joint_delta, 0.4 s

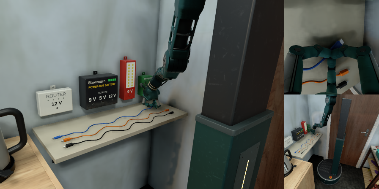R joints 32 18 57 32 -55 66, 497 -246 15, 24 -44 -87, -56 -79 25, 0, tips 0 -9 135, 6 3 133, -9 5 135. Torso joints 836. Base. Camera -363 542 433, 75 -60 -29, -62 -79 5

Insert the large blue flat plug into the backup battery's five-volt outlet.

R500488551487467524499t500512492i487493489m515491487 B500500500
